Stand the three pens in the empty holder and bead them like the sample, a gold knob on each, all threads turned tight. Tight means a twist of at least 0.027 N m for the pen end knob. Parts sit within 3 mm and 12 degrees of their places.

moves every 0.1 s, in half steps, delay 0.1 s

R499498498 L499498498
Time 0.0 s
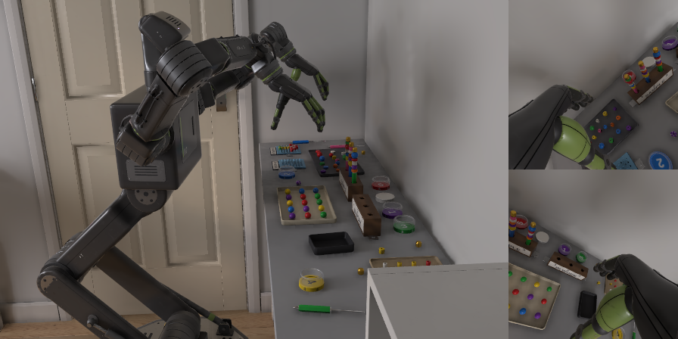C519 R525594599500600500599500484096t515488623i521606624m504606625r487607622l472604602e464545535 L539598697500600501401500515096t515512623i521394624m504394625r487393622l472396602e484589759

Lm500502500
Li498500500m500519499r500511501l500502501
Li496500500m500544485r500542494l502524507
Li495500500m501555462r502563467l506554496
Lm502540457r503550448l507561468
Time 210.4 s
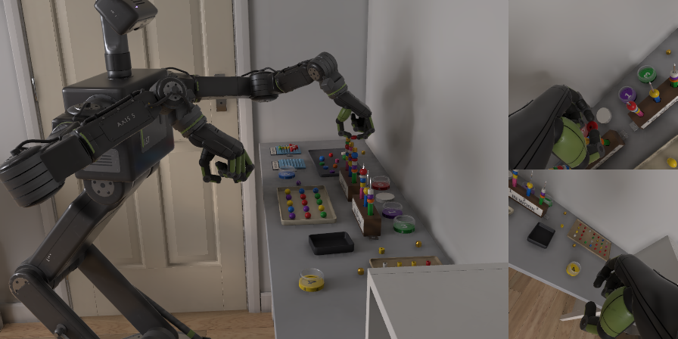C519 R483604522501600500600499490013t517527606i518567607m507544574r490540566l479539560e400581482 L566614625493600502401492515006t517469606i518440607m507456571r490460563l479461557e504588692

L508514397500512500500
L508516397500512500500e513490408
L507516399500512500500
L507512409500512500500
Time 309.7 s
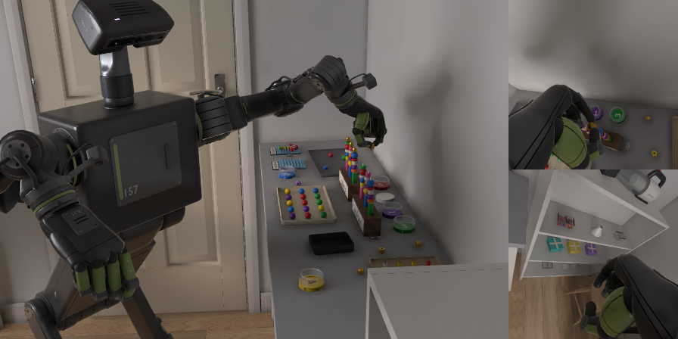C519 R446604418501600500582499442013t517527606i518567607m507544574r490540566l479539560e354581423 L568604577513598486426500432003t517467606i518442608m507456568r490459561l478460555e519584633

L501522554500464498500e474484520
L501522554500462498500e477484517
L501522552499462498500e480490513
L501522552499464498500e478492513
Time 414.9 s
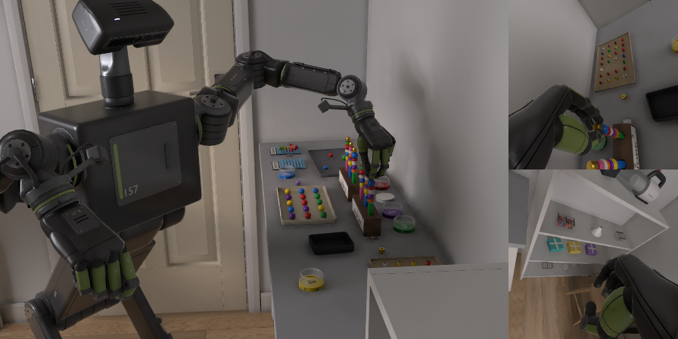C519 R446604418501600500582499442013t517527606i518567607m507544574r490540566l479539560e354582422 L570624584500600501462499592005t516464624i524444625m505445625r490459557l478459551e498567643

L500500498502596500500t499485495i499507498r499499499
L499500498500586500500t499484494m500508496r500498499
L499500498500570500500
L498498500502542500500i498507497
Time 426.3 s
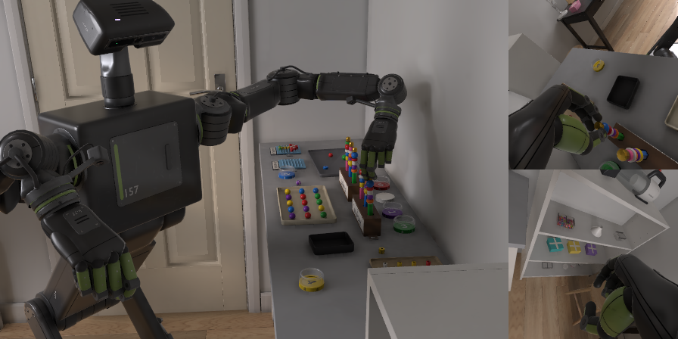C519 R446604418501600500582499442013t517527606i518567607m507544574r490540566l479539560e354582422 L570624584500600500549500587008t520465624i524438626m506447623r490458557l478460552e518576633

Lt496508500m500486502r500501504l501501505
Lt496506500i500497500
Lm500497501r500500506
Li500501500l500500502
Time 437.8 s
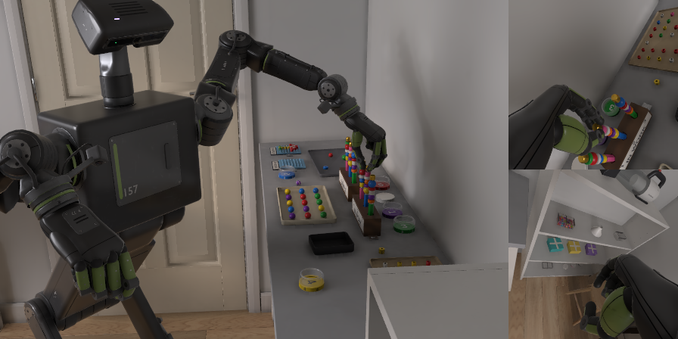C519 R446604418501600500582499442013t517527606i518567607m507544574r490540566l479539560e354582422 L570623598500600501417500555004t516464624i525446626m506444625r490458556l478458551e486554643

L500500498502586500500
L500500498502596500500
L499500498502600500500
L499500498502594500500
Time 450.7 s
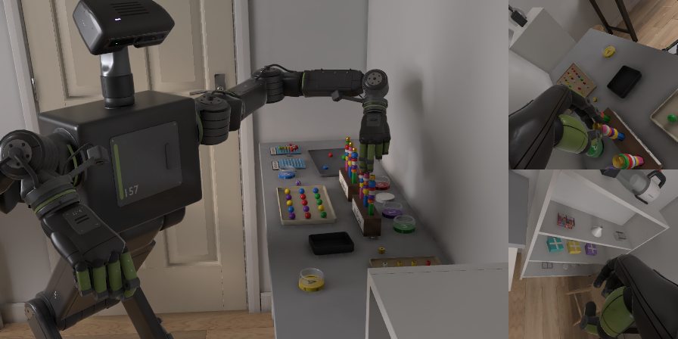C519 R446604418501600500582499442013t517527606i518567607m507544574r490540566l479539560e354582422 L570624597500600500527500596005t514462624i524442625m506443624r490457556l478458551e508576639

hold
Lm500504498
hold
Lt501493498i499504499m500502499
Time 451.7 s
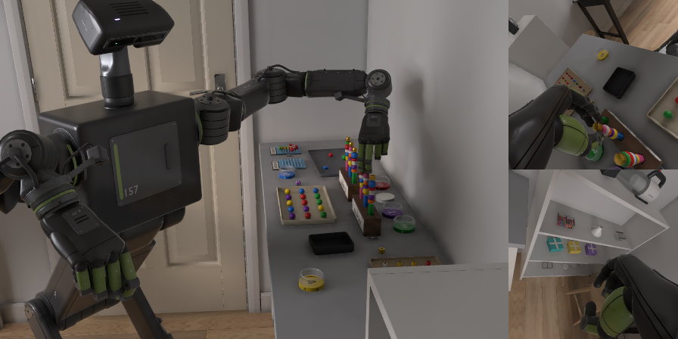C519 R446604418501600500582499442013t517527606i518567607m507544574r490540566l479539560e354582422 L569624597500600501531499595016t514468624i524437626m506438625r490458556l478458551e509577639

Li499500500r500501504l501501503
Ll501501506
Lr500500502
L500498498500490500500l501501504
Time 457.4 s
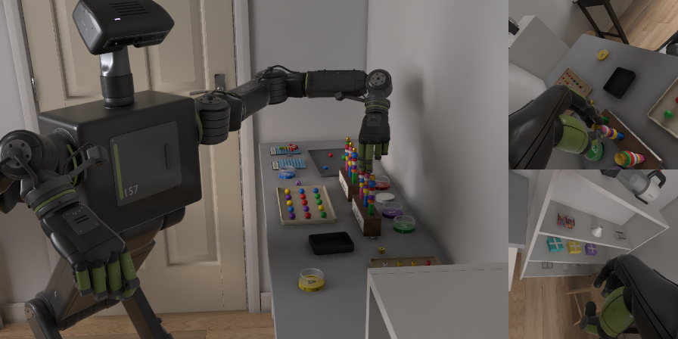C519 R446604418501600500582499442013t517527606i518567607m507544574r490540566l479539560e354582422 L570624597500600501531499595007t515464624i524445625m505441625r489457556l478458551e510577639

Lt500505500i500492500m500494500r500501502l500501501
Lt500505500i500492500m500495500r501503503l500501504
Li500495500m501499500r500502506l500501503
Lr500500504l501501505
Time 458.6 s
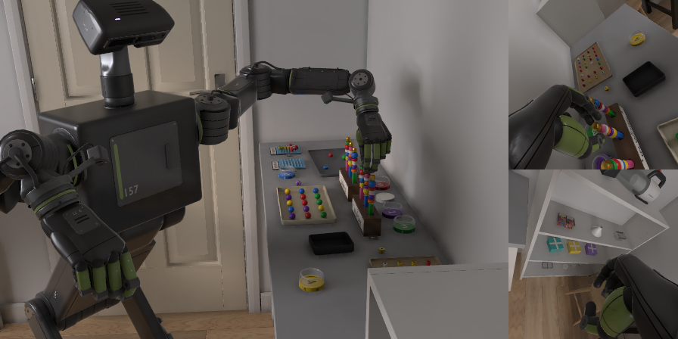C519 R446604418501600500582499442013t517527606i518567607m507544574r490540566l479539560e354582422 L569624598499600501478499598019t515470624i524436625m506436625r490459565l479460559e499574644

L500494498499406498500l500501501
L500496498499418498500
L500496498499424498500
L501496496500432500500
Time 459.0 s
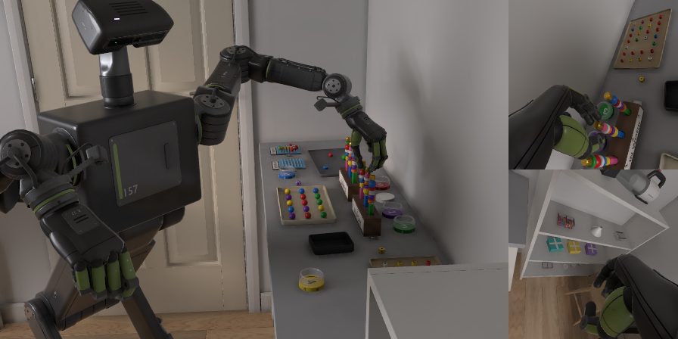C519 R446604418501600500582499442013t517527606i518567607m507544574r490540566l479539560e354582422 L569623598500600501422499562019t515470624i524436625m506436625r490459566l478461560e486562645

L501496494500438500500
L500498494498442500500e507444473
L499500496498440500500e507496496
L500500500498430500500e517520506
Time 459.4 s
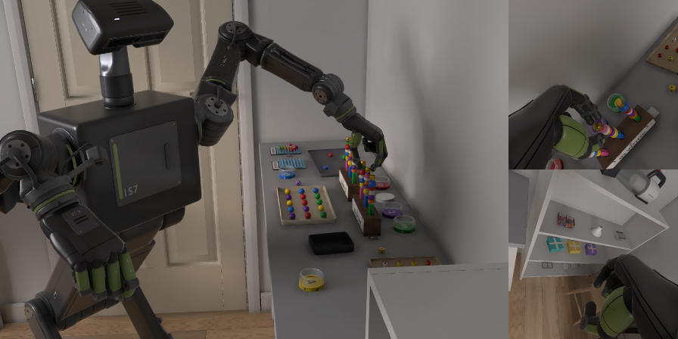C519 R446604418501600500582499442013t517527606i518567607m507544574r490540566l479539560e354582422 L569623597499600501402499520019t515470624i524436625m506436625r490459566l478461560e486545639

L504498501500422498500
L504498499500414500500
L503500497500406500500
L502500499500402500500
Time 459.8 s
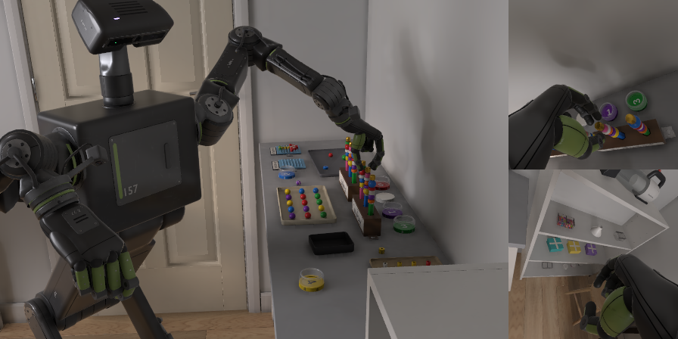C519 R446604418501600500582499442013t517527606i518567607m507544574r490540566l479539560e354582422 L569623597500600500409500459019t515470624i524436625m506436625r490459566l478461560e493549639

L502500500500402500500t500497500i500502500m500503500
L500500500502412500500t500496500i500504500m500504500
L500500498501428502500t500496500m500504500
L499500498500456502500t500496500i500504500m500504500
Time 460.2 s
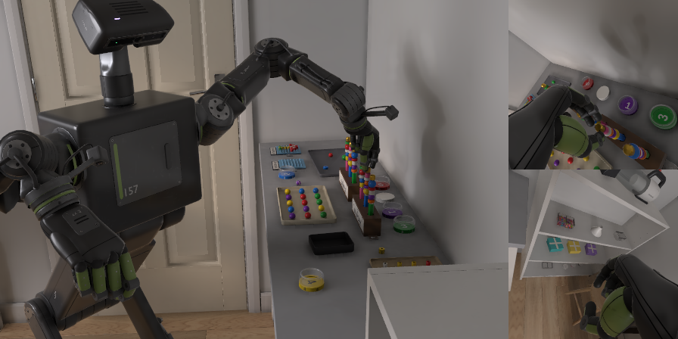C519 R446604418501600500582499442013t517527606i518567607m507544574r490540566l479539560e354582422 L570623597501600501455501411014t515467624i524439625m506439625r490459566l478461560e510556634

L498500500t500496500i500504500m500504500
L498500501500520500500i500504500m500505500
L498500500500550500500t500501500i500501500m500505500
L496498499500572500500t500497499i499501500m500500499
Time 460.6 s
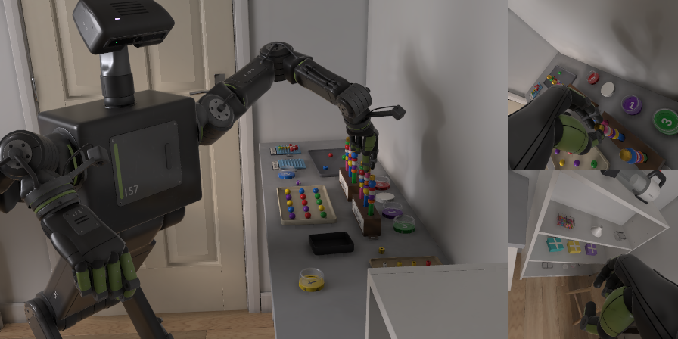C519 R446604418501600500582499442013t517527606i518567607m507544574r490540566l479539560e354582422 L570623597500600501456501410007t515465625i524442625m507444625r490459566l478461560e514559633

L498498500500590502500t500490497i499504499m500502499r500500498l501499498e419460525
L498498501500598502500t501483494i498507497m499504497r500500497l501500497
L498498501500598500500t501483494i498508497m499506497l501500497
L498498500498590500500i498509497m499507497r500500497l501500497
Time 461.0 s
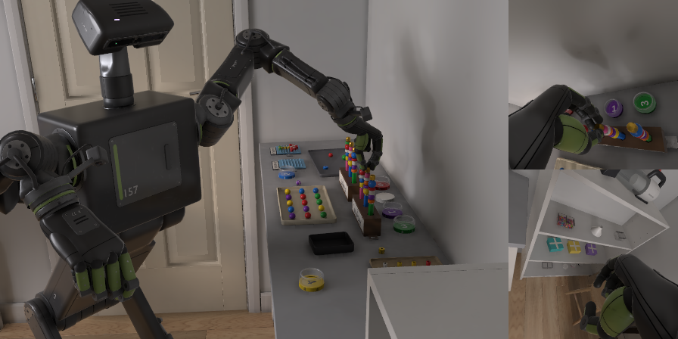C519 R446604418501600500582499442013t517527606i518567607m507544574r490540566l479539560e354582422 L570623597499600501409500458004t516462624i523443625m506444625r490459564l479461558e498550637

L500498500498580500500t501486495r500500497e450478504
L500498500500572500500m500507497l500500498
L502498500500566500500r500500497l500500498
L504498501499560498500e485534519
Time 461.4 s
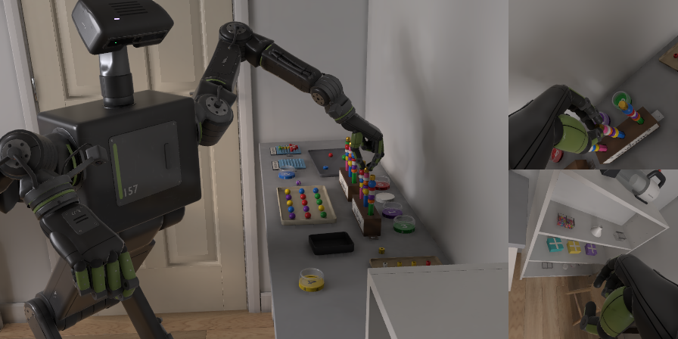C519 R446604418501600500582499442013t517527606i518567607m507544574r490540566l479539560e354582422 L569623597499600501401499516003t515462624i523443625m506444625r490460561l479461555e486546639

L501500502500560498500t500486495r500499497l500499498e487580536
L500500502502564500500t500490497i499507498m500505498
L500500500500570502500t499496499i500504499m500503499l500499499
L500502498500576500500r500499501l500499501
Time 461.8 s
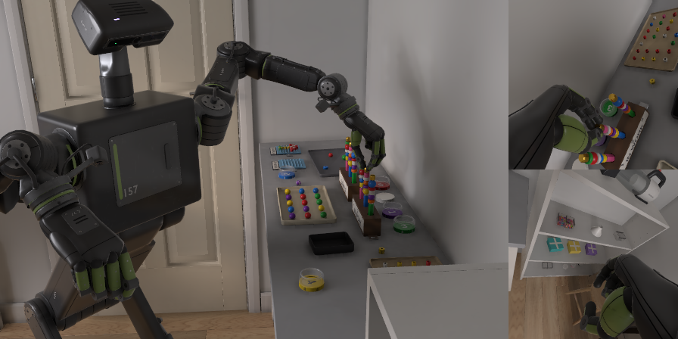C519 R446604418501600500582499442013t517527606i518567607m507544574r490540566l479539560e354582422 L569623598500600501419500559003t515461624i524443626m506444625r490459558l479460553e484559645

L500502498502588500500
L500502498502594500500r500500502l500500502
L500504498502598500500
L499502498502596500500
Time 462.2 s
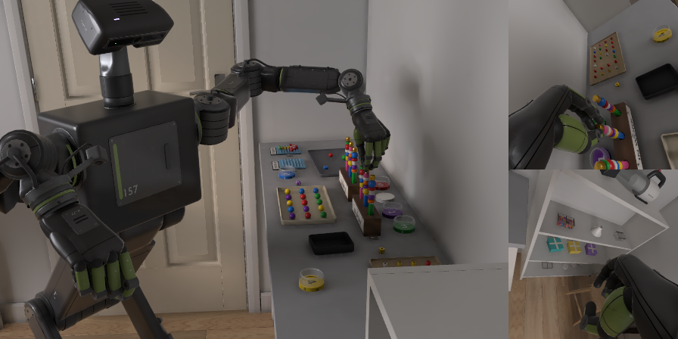C519 R446604418501600500582499442013t517527606i518567607m507544574r490540566l479539560e354582422 L569623598501600500474500597004t515462624i524444626m506445625r490458559l478459554e493573645

L499502498501582502500
L500502498501564502500
L500502500502536500500
Lr500500501l501501501
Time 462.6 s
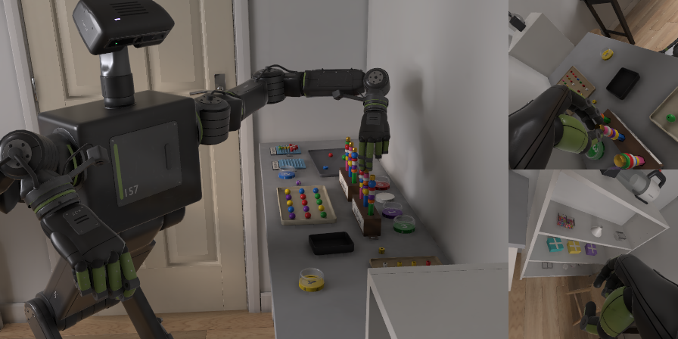C519 R446604418501600500582499442013t517527606i518567607m507544574r490540566l479539560e354582422 L569623597500600499529501596004t515463624i524444626m506445625r490459560l478459555e508577640

hold
L498502501
hold
Lt500496499i499502499m500501499
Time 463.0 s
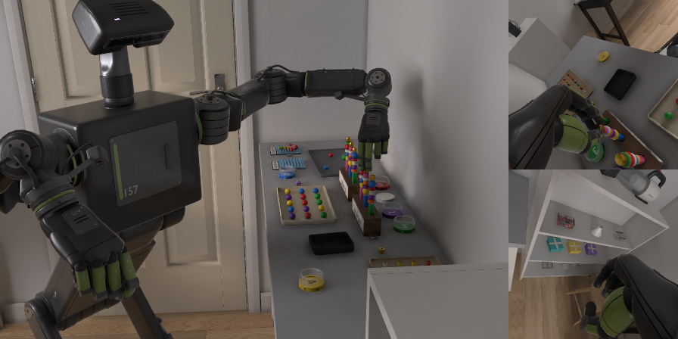C519 R446604418501600500582499442013t517527606i518567607m507544574r490540566l479539560e354582422 L569623597500600499531501595004t515463624i524444626m506445625r490459561l479460555e509577639

Lt500499500i500501500m500501500
Lt500502500i500498500m500498500
Lt500504500i500496500m500496500
Lt500507500i500493500m500492500
L500502500502500500500t500507500i500493500m500492500r500500502l500500502
Lt500504500i500496500m500495500r500501503
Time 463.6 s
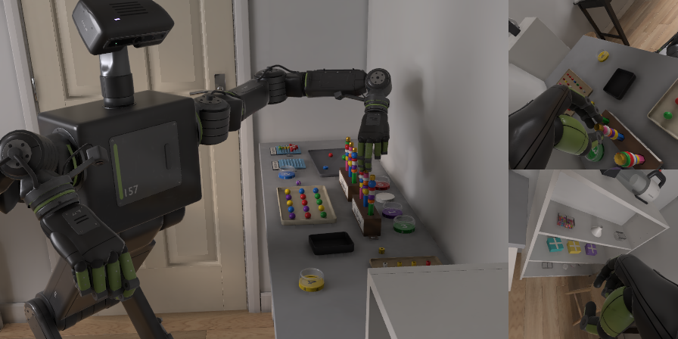C519 R446604418501600500582499442013t517527606i518567607m507544574r490540566l479539560e354582422 L569623598500600500531500595012t514467624i524439626m506440625r490459561l479460555e509577639

Li500499500m500499500r500502503
Lr500501503l500500502
L499496498
L499496498500492500500
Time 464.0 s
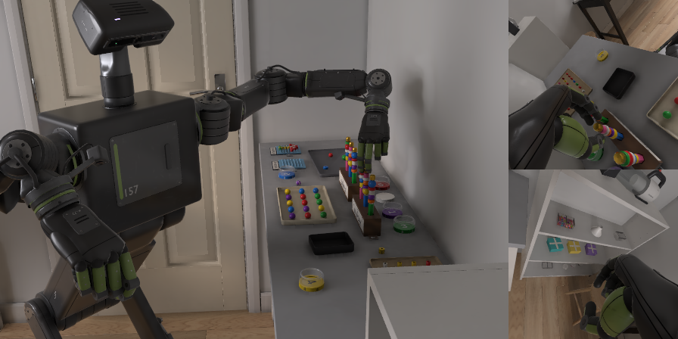C519 R446604418501600500582499442013t517527606i518567607m507544574r490540566l479539560e354582422 L569623598500600500531500595020t514471624i524436626m506436625r490460565l479460558e509577639

L498498500500468500500l500500501
L498498500500440498500
L498498500500420498500
L498498501500406500500e421482527
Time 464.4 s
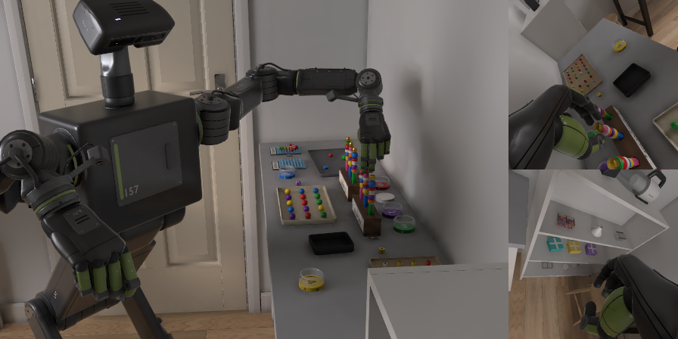C519 R446604418501600500582499442013t517527606i518567607m507544574r490540566l479539560e354582422 L569623598500600501500499600020t514471624i524436626m506436625r490460566l478461559e503575642

L498498500500402500500
L499498498500406498500
L500498498499416498500
L500498498499424498500
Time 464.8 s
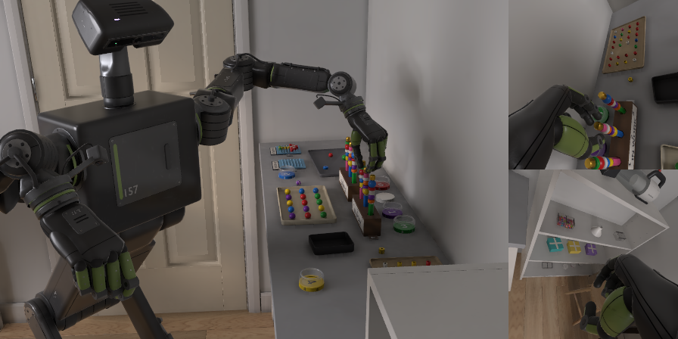C519 R446604418501600500582499442013t517527606i518567607m507544574r490540566l479539560e354582422 L569624598500600502434499575020t514471624i524436626m506436625r490460566l478460559e488568646

L500498498500430500500
L501498496498436500500e498430477
L500498494498440500500e504456483
L499500496500438500500e511478488
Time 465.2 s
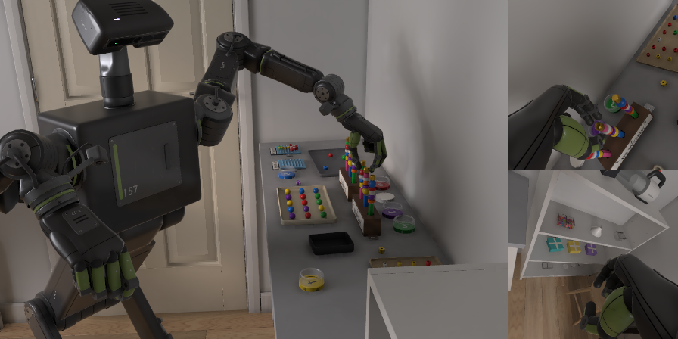C519 R446604418501600500582499442013t517527606i518567607m507544574r490540566l479539560e354582422 L569624598500600501405499532020t514471624i524436626m506436625r490460566l478460559e484552642

L500502498500434500500
L502500499498428500500
L502498500500420498500
L502500499500410500500e569522489
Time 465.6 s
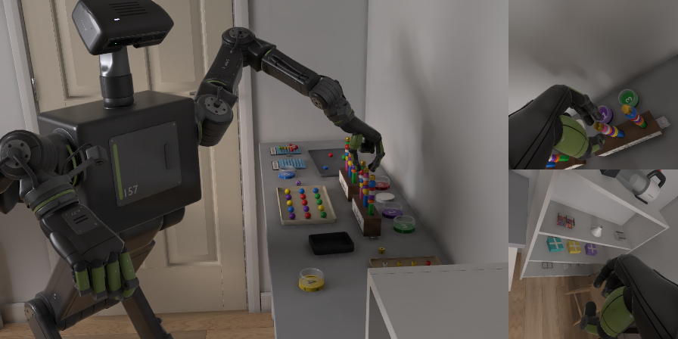C519 R446604418501600500582499442013t517527606i518567607m507544574r490540566l479539560e354582422 L569624598500600501402500481020t514471624i524436626m506436625r490460566l478460559e488549640

L502502499500404500500
L502502499500402500500
L500502500500408500500t501495500i500506500m500504500
L500502500502422500500
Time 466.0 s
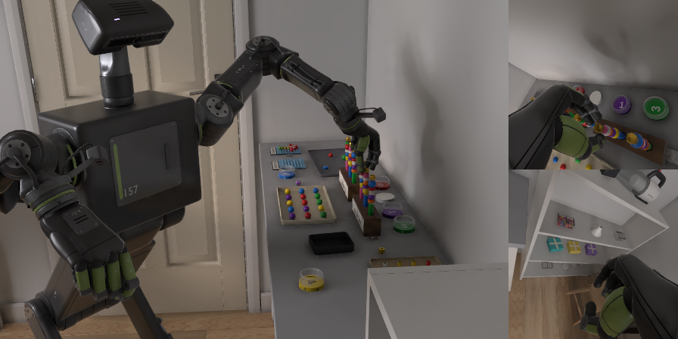C519 R446604418501600500582499442013t517527606i518567607m507544574r490540566l479539560e354582422 L569624598501600500438501421020t515471624i524436626m506436625r490460566l478460559e505555636

L500500500501446502500i500506499m500504500
L498500500500476502500t500496500i499506499m500504500
L498500500500508500500t500501500i499501500m500504500
L498498500500540500500m500504500
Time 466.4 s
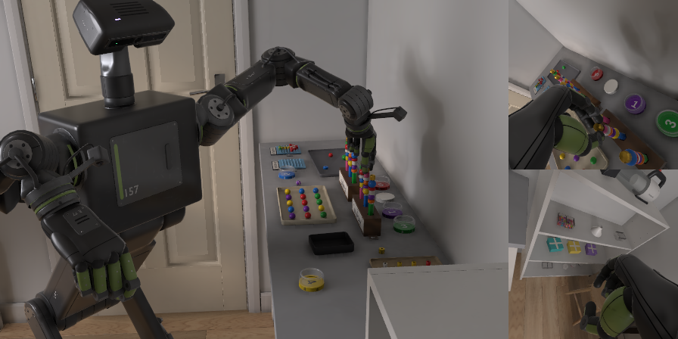C519 R446604418501600500582499442013t517527606i518567607m507544574r490540566l479539560e354582422 L569624598500600501466501406010t515466625i524443625m506442625r490460566l478460559e515562633

L498498500500568500500m500505500
L498498500500586500500m500505500
L499498498500596502500m500505500
L499496498500598502500t500492498i500504499m500501499
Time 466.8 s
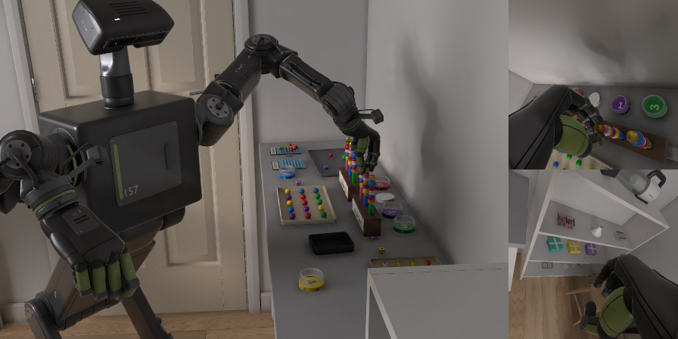C519 R446604418501600500582499442013t517527606i518567607m507544574r490540566l479539560e354582422 L569624598500600501422501437009t515468624i523442626m506447625r490460566l478460559e504554636

L498496500498592500500t501486496i499507497m500503497r500500498l500500498e421484519
L500498500498582500500t501483494i499510496m500504496r500500497l501500497
L500498500498576500500t502485495i498511496e461478498
L502496500498568500500i497512496m500503499r500500497l501499498
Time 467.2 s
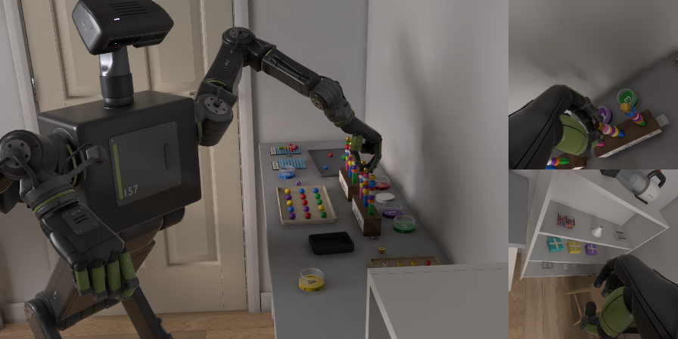C519 R446604418501600500582499442013t517527606i518567607m507544574r490540566l479539560e354582422 L569624598499600501400499499002t514463623i525442625m506451622r491460563l479460557e488549640

L504494501500562498500t504487496m500501500r500500497l500500498e483512510
L502496500500558498500i497513495l500500498e486564529
L500500500500562500500i498514495r500500497l500500498e493590535
L500502500502570500500
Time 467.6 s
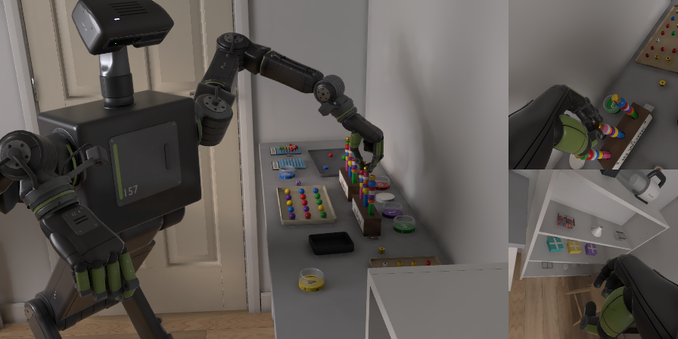C519 R446604418501600500582499442013t517527606i518567607m507544574r490540566l479539560e354582422 L569624598500600500411500545002t514463623i524441626m506452622r491460560l479460555e484553643

L500500498502574500500r500499497l500499498
L500500498501582502500
L500500498502594500500
L500500498500598500500t505486495r499499499l500499498
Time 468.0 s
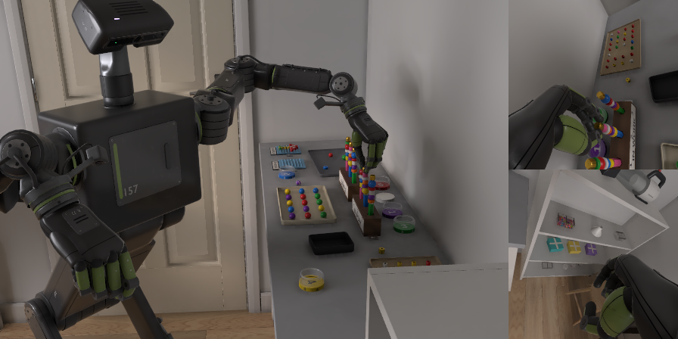C519 R446604418501600500582499442013t517527606i518567607m507544574r490540566l479539560e354582422 L569624598500600501451499587001t514463623i525442626m506452622r491459557l479459552e489570646

L500500498500598500500
L499500498502586500500
L499500498502572500500i496514494r500498499
L498500500502544500500i496515494m500499501
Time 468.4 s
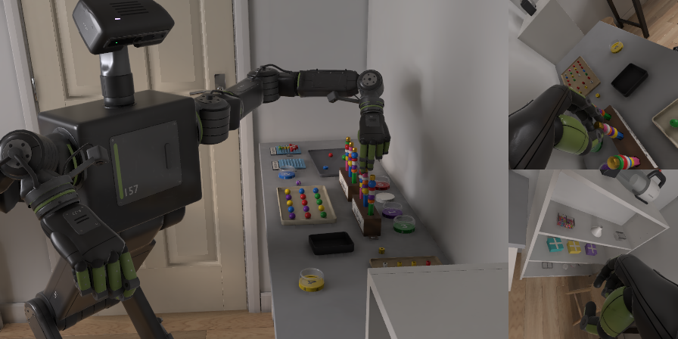C519 R446604418501600500582499442013t517527606i518567607m507544574r490540566l479539560e354582422 L569624598500600500518500598001t516463623i525442626m506453622r490459556l478458551e504576641

L498498500502516500500
hold
hold
Lt501486495m500497502
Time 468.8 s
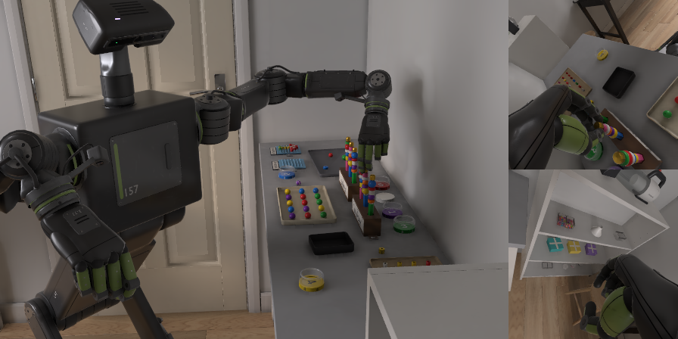C519 R446604418501600500582499442013t517527606i518567607m507544574r490540566l479539560e354582422 L569624598500600501531499595001t517463623i524441626m506453622r490457556l478458551e509577639

hold
hold
hold
L496498499t501492497i498510496m500498501
Lt500499499i500502499m500499500
